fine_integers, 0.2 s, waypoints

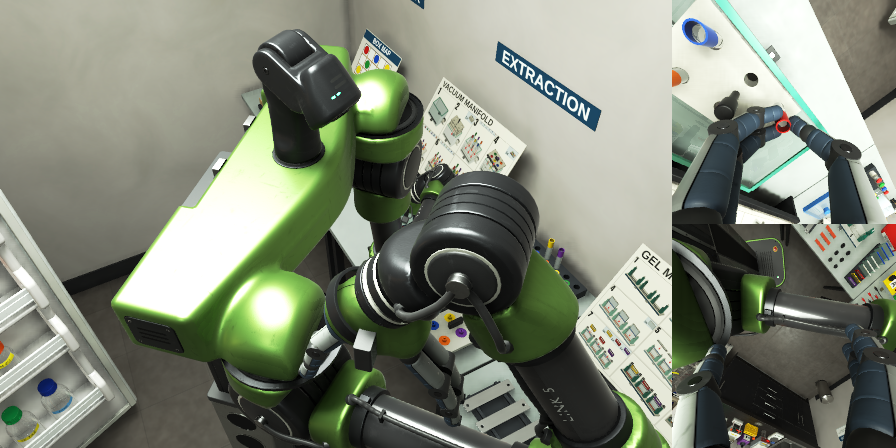R 209 -267 1637, 0 0 -100, 100 0 0, 126, tips 0 -75 146, 12 74 147, -12 74 147. L 31 624 924, -20 0 -98, -98 2 20, 4, tips 0 12 145, 12 -10 145, -12 -9 145. Base. Camera 290 -540 2148, -26 66 -71, 95 30 -7
20945,-26681,163672,-22212,-22209,22,12610,0,-7484,14559,1152,7362,14675,-1152,7362,14675,3074,62391,92414,20934,-21364,-2148,417,0,1201,14522,1151,-989,14523,-1151,-864,14546,0,0,0

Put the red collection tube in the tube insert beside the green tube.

20953,-26705,163669,-22211,-22209,25,12610,0,-7483,14560,1151,7360,14675,-1152,7360,14675,3071,62468,92048,20835,-21451,-2160,0,0,-245,13888,1152,107,14033,-1152,37,14245,-4,-1,0
